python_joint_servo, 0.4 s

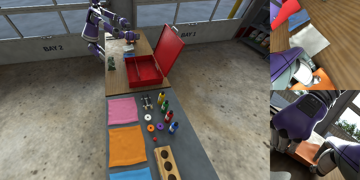R joints 78 36 -61 46 124 -78 -97, 548 -183 888, 0 34 -94, 1 94 34, 5, tips 15 33 124, 16 61 125, 7 44 71, -10 40 65. L joints 89 -11 -85 58 74 -71 -23, 445 -182 889, 0 35 -94, 0 94 35, 6, tips 15 -32 124, 15 -62 125, 6 -43 71, -10 -40 65. Torso joints 474. Base. Camera 262 -1851 1734, 10 64 -76, 98 -18 -2
right.servo_j([1.355, 0.624, -1.071, 0.811, 2.163, -1.354, -1.686])
right.gripper.move(0.005)
right.move_thumb(0.015, 0.033, 0.124)
right.move_index(0.016, 0.061, 0.125)
right.move_middle(0.007, 0.044, 0.071)
right.move_ring(-0.010, 0.040, 0.065)
left.servo_j([1.558, -0.186, -1.485, 1.021, 1.289, -1.238, -0.393])
left.gripper.move(0.006)
left.move_thumb(0.015, -0.032, 0.124)
left.move_index(0.015, -0.062, 0.125)
left.move_middle(0.006, -0.043, 0.071)
left.move_ring(-0.010, -0.040, 0.065)
torso.move(0.474)
base.move(0.000, 0.000, 0.000)

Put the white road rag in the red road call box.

right.gripper.move(0.013)
right.move_thumb(0.015, 0.027, 0.124)
right.move_index(0.015, 0.066, 0.125)
right.move_middle(0.007, 0.043, 0.074)
right.move_ring(-0.010, 0.041, 0.066)
left.gripper.move(0.012)
left.move_thumb(0.015, -0.028, 0.125)
left.move_index(0.015, -0.066, 0.126)
left.move_middle(0.006, -0.044, 0.074)
